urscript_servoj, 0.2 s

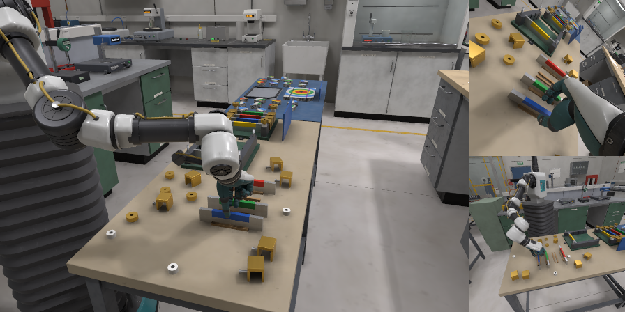R joints 15 54 63 86 -74 -72, 405 -548 907, 0 0 -100, 70 71 0, 31, tips 15 24 125, 24 70 126, 7 70 126, -10 40 66, -21 39 59. Torso joints 459. Base. Camera 90 -1168 1381, 42 80 -43, 88 -47 -1
servoj([0.2547, 0.9396, 1.1023, 1.5028, -1.3003, -1.2607])
rq_move(174)
set_thumb([0.015, 0.024, 0.125])
set_index([0.024, 0.070, 0.126])
set_middle([0.007, 0.070, 0.126])
set_ring([-0.010, 0.040, 0.066])
set_little([-0.021, 0.039, 0.059])
set_torso([0.459])
set_base([0.000, 0.000, 0.0000])

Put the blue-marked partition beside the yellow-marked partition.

servoj([0.2953, 0.8912, 1.0194, 1.4612, -1.2994, -1.3217])
set_thumb([0.015, 0.024, 0.124])
set_middle([0.006, 0.070, 0.125])
set_base([0.000, 0.000, 0.0002])
